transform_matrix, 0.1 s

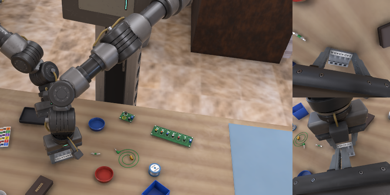R 585 -18 69, 57 45 -69, 62 -78 0, 5. L 628 4 15, -11 -9 -99, 62 -78 0, 61. Camera 1346 343 1033, -73 -9 -68, -21 97 9
right matrix: 0.541 0.620 0.568 0.585 0.429 -0.784 0.448 -0.018 0.724 0.001 -0.690 0.069; gripper: 0.005
left matrix: 0.775 0.623 -0.110 0.628 0.617 -0.782 -0.087 0.004 -0.140 0.000 -0.990 0.015; gripper: 0.061

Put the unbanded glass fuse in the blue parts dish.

right matrix: 0.542 0.620 0.567 0.537 0.430 -0.784 0.447 0.005 0.722 0.001 -0.692 0.070; gripper: 0.006
left matrix: 0.775 0.623 -0.110 0.627 0.617 -0.782 -0.087 0.004 -0.140 0.000 -0.990 0.015; gripper: 0.051
